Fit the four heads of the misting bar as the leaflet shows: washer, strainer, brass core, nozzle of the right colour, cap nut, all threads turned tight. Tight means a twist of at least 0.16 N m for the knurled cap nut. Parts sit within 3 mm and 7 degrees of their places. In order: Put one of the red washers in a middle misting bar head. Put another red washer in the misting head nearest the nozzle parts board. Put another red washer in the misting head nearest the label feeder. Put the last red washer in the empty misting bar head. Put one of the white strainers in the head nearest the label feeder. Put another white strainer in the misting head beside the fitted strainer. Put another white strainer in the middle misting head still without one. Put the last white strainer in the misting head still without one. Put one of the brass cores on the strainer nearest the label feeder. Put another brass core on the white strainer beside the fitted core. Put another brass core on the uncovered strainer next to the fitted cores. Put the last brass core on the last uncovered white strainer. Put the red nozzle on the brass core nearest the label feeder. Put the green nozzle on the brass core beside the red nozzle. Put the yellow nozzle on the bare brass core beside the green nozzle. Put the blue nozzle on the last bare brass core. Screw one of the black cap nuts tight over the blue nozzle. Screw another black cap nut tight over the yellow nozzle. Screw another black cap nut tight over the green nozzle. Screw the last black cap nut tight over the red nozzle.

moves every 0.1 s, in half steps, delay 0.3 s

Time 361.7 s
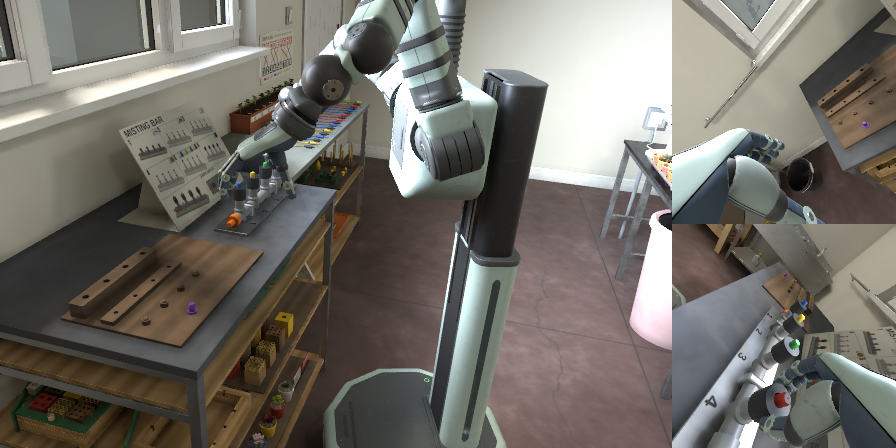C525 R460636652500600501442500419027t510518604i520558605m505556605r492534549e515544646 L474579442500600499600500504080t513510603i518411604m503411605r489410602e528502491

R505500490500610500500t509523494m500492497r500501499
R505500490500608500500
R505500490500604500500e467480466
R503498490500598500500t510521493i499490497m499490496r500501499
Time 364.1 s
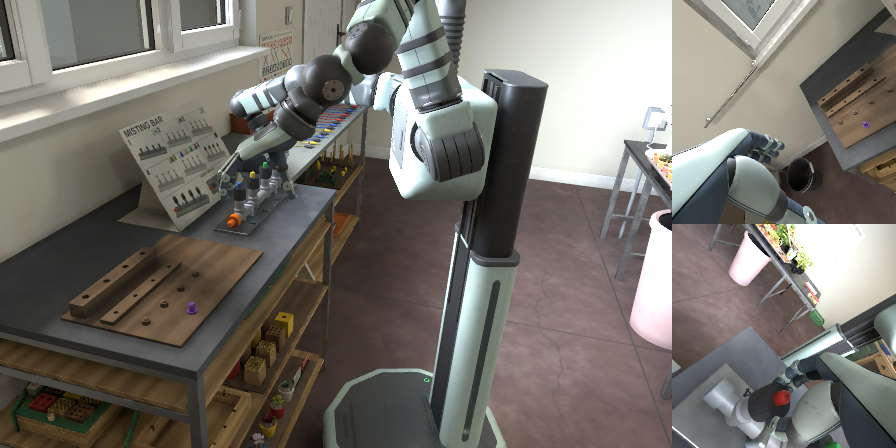C525 R460637651500600500592500462024t505521603i521559605m505557605r492536546e483569615 L474579441500600499600500505080t513510603i518411604m503411605r489410602e529502491

hold
hold
R504496506502500500500t512514497i498491498m500496499
R504496506502498500500t505505499i500497499m500499499
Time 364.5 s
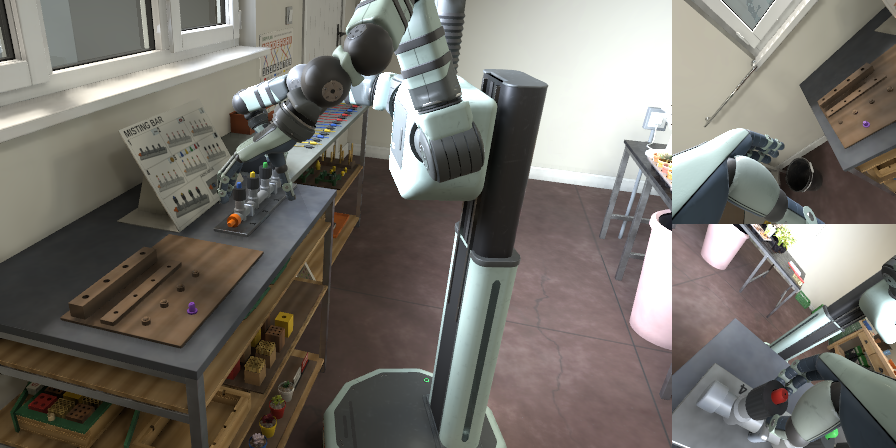C525 R460637650500600500586500449022t506522603i521559605m505555604r492536546e484569618 L474579441500600499600500505080t513510603i518411604m503411605r489410602e529502491

Rt500499500i501500500m500501500
Ri500501500
R504496506t502499500i500501500m500501500
Rt502499500i500501500
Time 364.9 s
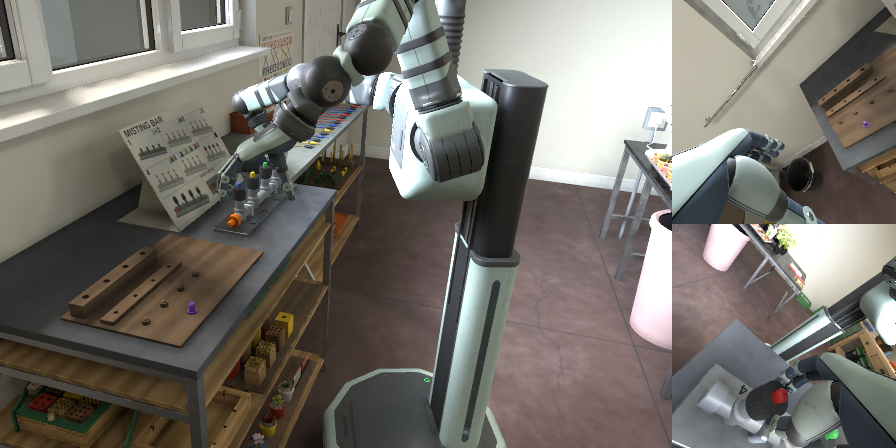C525 R460637651500600500587500450023t504522603i521559605m505556604r492536546e484569618 L474579441500600499600500505080t513510603i518411604m503411605r489410602e529502491

Rt502498500i500503500m500502500
Rt505493501i500506500m501507500r500499503
R504498502t508489501i499509500m501512500r500498505
Rt507490501m501512500r500498506
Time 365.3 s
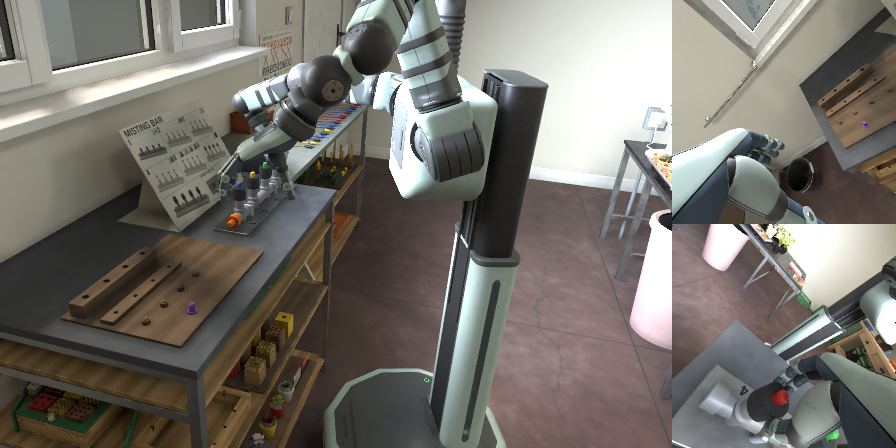C525 R460637651500600500586500450028t504519603i521561605m505558605r492536546e485568618 L474579441500600499600500504080t513510603i518411604m503411605r489410602e529502491

Rt504495500m500506500r500499505
R502492496t501500500i499500500m500500501r500499504
R502482498t501498500i500503500m500502500r500500503
R504464498t501494500i500506500m500505500e500464496
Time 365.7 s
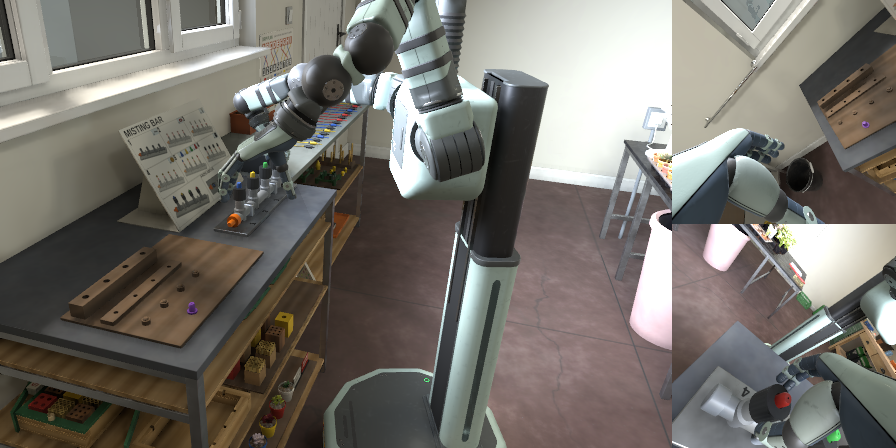C525 R460637652500600500586500450048t511509604i520570605m506570605r492534552e485568619 L474579441500600499600500504080t513510603i518411604m503411605r489410602e529502491

R504442498500498500500t501491501i500509500m500509500e504440496
R510428497500492500500t500491500i500508500m500509500
R522424496500480500500t500494500
R532430497500470500500
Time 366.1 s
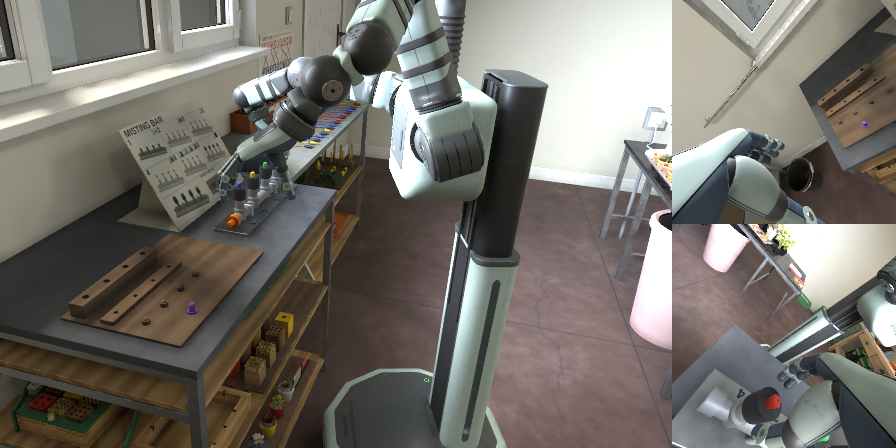C525 R460631652500600500587500450056t513505604i520574605m506573605r492534555e485564618 L474579441500600499600500505080t513510603i518411604m503411605r489410602e529502491

R536446499500468500500
R536462501500468500500
R530474500500472500500
R524480500500478498500
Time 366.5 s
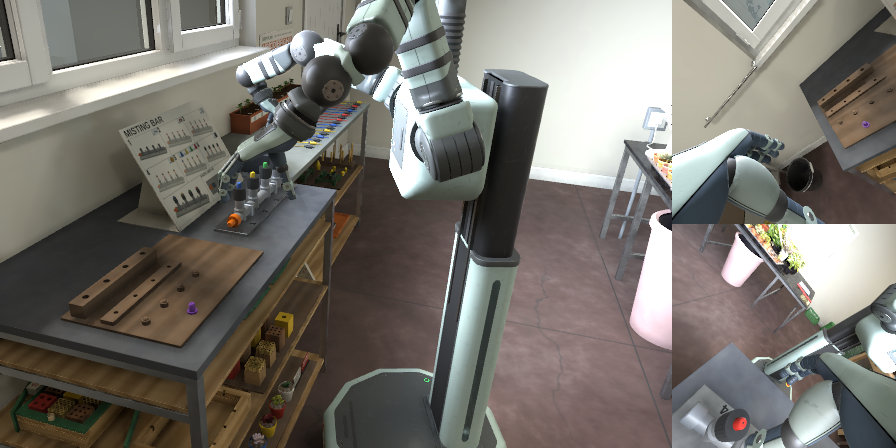C525 R465616652499600501594501466070t513498604i520580605m506581605r492534555e487547614 L474579441500600499600500505080t513510603i518411604m503411605r489410602e529502491

R520484498500482498500
R516488499500486500500
R512492499500490500500
R508494499500494500500
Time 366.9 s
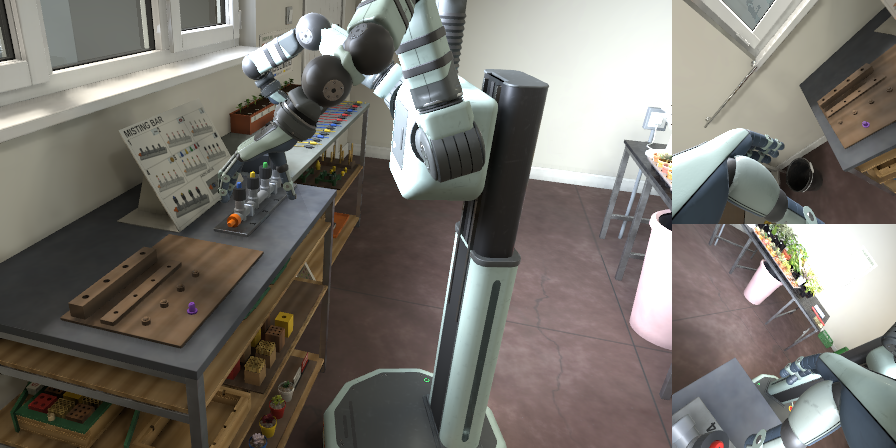C525 R471610652500600500599500485070t513498604i520580605m506581605r492534555e490536611 L475579441500600499600500505080t513510603i518411604m503411605r489410602e529502491

hold
hold
hold
hold
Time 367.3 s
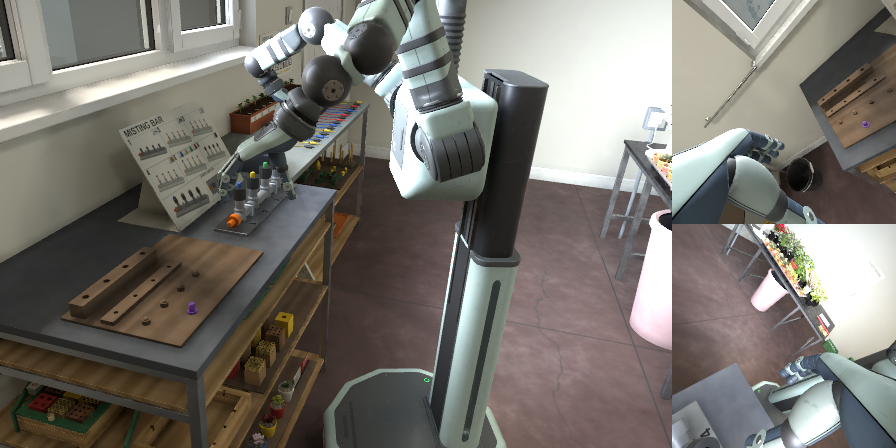C525 R473609652500600500600500492070t513498604i520580605m506581605r492534555e492533610 L474579441500600499600500505080t513510603i518411604m503411605r489410602e529502491

hold
hold
hold
hold
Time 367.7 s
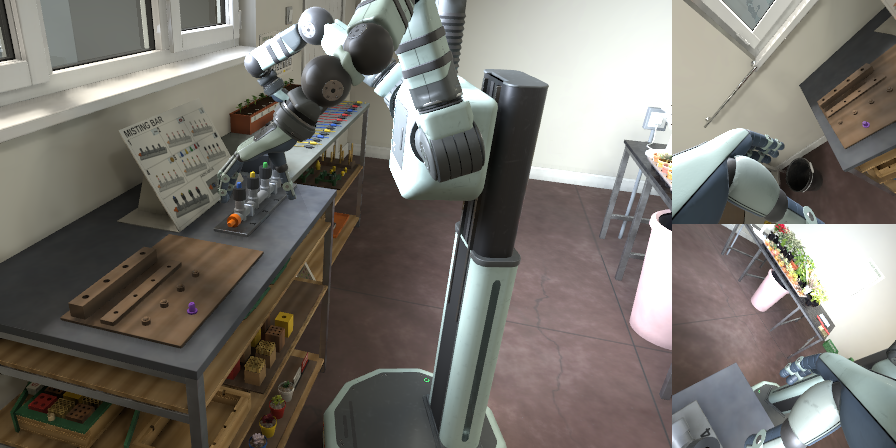C525 R473609652500600500600500492070t513498604i520580605m506581605r492534555e492533610 L474579441500600499600500505080t513510603i518411604m503411605r489410602e529502491

hold
hold
hold
hold
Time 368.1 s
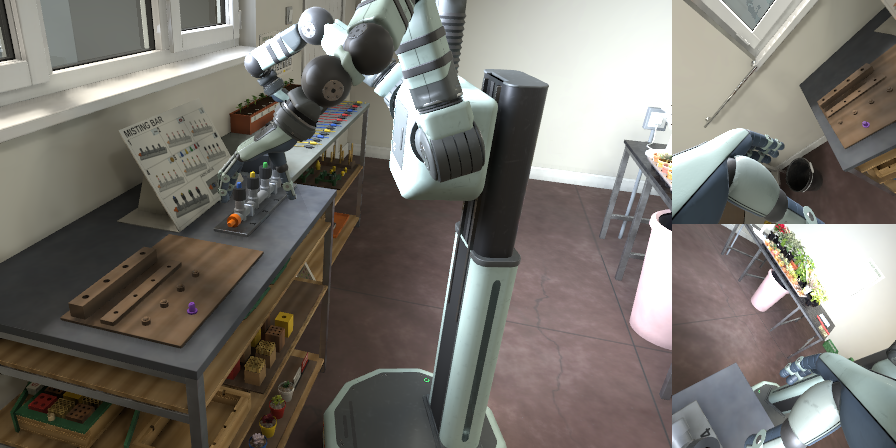C525 R473609652500600500600500492070t513498604i520580605m506581605r492534555e492533610 L474579441500600499600500505080t513510603i518411604m503411605r489410602e529502491

done
